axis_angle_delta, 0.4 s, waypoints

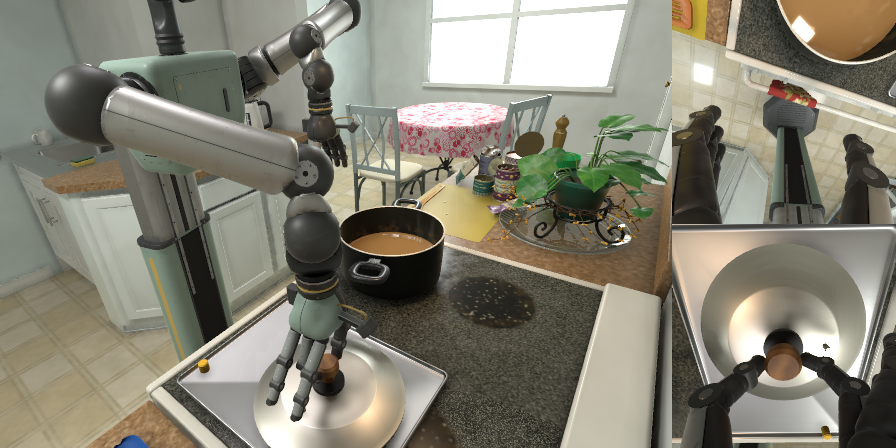R 623 -381 79, 1 0 -100, -17 -99 0, 35, tips 0 -28 145, 23 100 131, 0 25 147, -23 99 132. L 400 94 220, 0 0 -100, 0 -100 0, 126, tips 0 76 145, 23 -74 147, 0 -74 147, -23 -74 147. Base. Camera 850 -762 550, -40 80 -45, 91 42 -6

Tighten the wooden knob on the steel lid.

right position: -0.1 0.0 -0.1; rotation: 0.01 0.00 -1.00 51.4; gripper: 1.9; thumb: 0.0 1.1 -0.3; index: 0.0 -1.0 0.8; middle: 0.0 -1.3 -0.5; ring: 0.0 -1.1 0.7
left position: 0.0 0.0 0.0; rotation: -0.99 0.14 -0.03 0.1
base: 0.0 0.0 0.0
